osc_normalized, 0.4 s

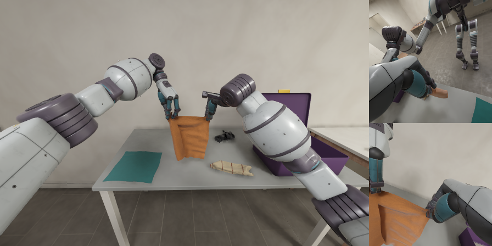R 863 -119 1148, 35 18 -92, 94 -6 34, 0, tips 21 47 153, 29 61 154, 6 59 154. L 846 75 1159, 1 -2 -100, 71 71 -1, 0, tips 15 -53 152, 33 -59 154, 4 -66 156. Base. Head 0 24. Camera 239 0 1389, 91 0 -41, 0 -100 0

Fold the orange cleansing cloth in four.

[0.000, 0.000, 0.000, 0.000, 0.000, 0.000, 1.00, 0.000, 0.000, 0.000, 0.000, 0.000, 0.000, 0.000, 0.000, 0.000, 0.000, 0.000, 0.000, 0.000, 0.000, 0.000, 0.99, 0.000, 0.000, 0.000, 0.000, 0.000, 0.000, 0.000, 0.000, 0.000, 0.000, 0.000, 0.000, 0.000, 0.000]
